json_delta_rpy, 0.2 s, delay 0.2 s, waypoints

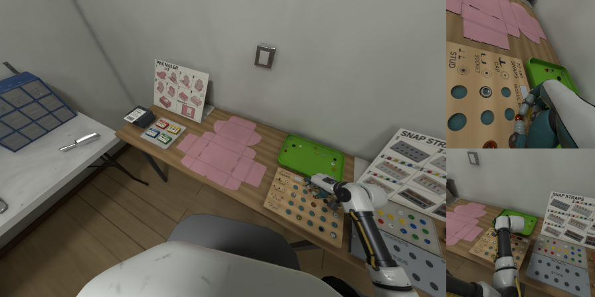R 391 -322 840, 0 0 -100, 81 58 0, 3, tips 17 33 107, 18 58 108, 7 45 64, -10 42 57, -22 41 52. Base. Camera 68 10 1498, 58 13 -80, 20 -98 -1

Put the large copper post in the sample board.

{"arm": {"position": {"x": -60.5, "y": 3.3, "z": -1.4}, "rotation": {"roll": 0.3, "pitch": 0.0, "yaw": -18.3}, "grip": 0.00, "thumb": {"thumb_x": 0.1, "thumb_y": 4.0, "thumb_z": -2.2}, "index": {"index_x": 0.8, "index_y": -4.7, "index_z": -2.3}, "middle": {"middle_x": 0.0, "middle_y": 0.2, "middle_z": -0.1}, "ring": {"ring_x": 0.3, "ring_y": -0.2, "ring_z": 0.2}, "little": {"little_x": 0.4, "little_y": 0.0, "little_z": 0.0}}}
